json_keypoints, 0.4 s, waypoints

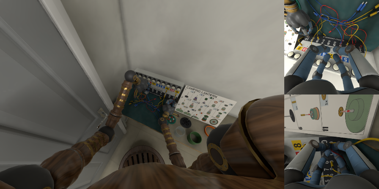R 577 -438 63, 75 -66 -12, 40 59 -70, 0, tips 0 -12 174, 9 1 174, 0 7 173, -9 0 173. L 643 -151 253, 21 -45 -87, -15 86 -48, 20, tips 0 20 179, 20 0 179, 0 -20 179, -19 0 179. Base. Head -10 54. Camera 107 -15 946, 57 -10 -81, -18 -98 0
{"right": {"points": [487.9, -359.3, 76.8, 573.4, -443.9, 69.7, 581.5, -432.2, 55.7], "thumb": [0.0, -11.7, 174.3], "index": [9.4, 1.2, 173.7], "middle": [0.4, 7.3, 172.9], "ring": [-9.1, 0.0, 173.2]}, "left": {"points": [617.4, -97.6, 356.9, 639.9, -134.4, 243.2, 646.0, -168.6, 262.4], "thumb": [0.0, 19.6, 179.2], "index": [19.8, 0.2, 178.9], "middle": [0.3, -19.7, 179.1], "ring": [-19.3, 0.1, 179.0]}, "base": [0.0, 0.0, 0.000], "head": [-0.183, 0.948]}

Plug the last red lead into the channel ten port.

{"right": {"points": [488.0, -359.2, 77.1, 568.0, -451.4, 78.8, 586.4, -424.8, 46.8], "thumb": [0.0, -23.6, 178.8], "index": [23.7, 0.1, 178.9], "middle": [0.4, 23.8, 179.1], "ring": [-24.3, 0.1, 179.3]}, "left": {"points": [616.7, -97.1, 357.2, 639.2, -134.0, 243.5, 645.3, -168.1, 262.7], "index": [20.1, 0.3, 179.0], "middle": [0.3, -19.5, 179.2], "ring": [-19.9, 0.1, 179.0]}, "base": [-0.5, 0.5, 0.000], "head": [-0.182, 0.947]}
